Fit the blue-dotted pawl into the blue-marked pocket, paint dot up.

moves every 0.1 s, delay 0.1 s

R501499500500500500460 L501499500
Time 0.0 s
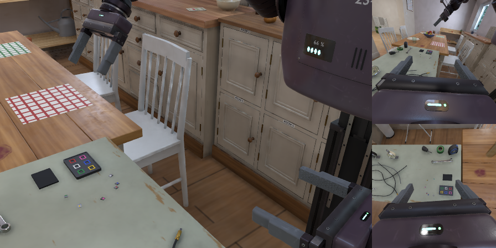C530 R442572436457575451428504569110e529493515 L533586347430507571571495570110e656552305

R503505499500500500460
R505515496501500500460
R507528493502499499500
R510538489502499498460
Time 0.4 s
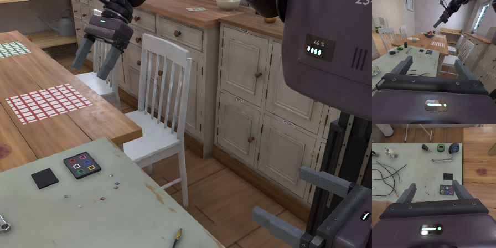C530 R444577434457576451428503569087e527494515 L533586347430507571571495570110e656552305

R511544488502499499460 L501500501
R511546488503499499460
R511546489503499499467
R510545490503499499500
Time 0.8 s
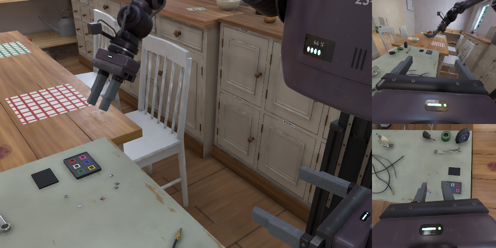C530 R448597429460579454427502568030e515501514 L533586347430507571571495570110e656552305

R510545491503500499500
R510546491503500498500
R509546491503499498500
R508546491503499499500
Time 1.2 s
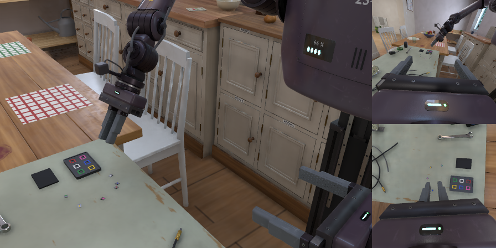C530 R451617425462582457426501567018e503515513 L533586347430507571571495570110e656551305

R507541494
R505533496501499500500
R503523499
R502514500
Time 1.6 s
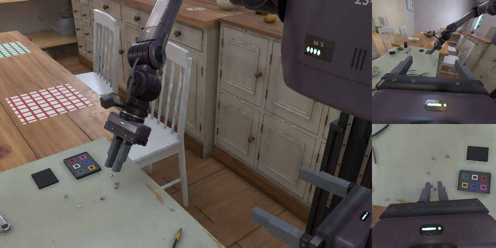C530 R454634422464583459425500566018e497531511 L533586347430507571571495570110e656551305

R501507500
R501502500
hold
hold
hold
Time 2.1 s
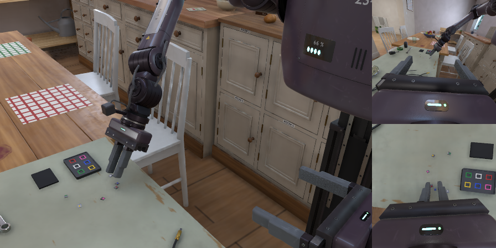C530 R454637422464583459425500566018e496535511 L533586347430507572571495570110e656551305

hold
hold
R501498500
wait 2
R500500501
R500506501500501499500
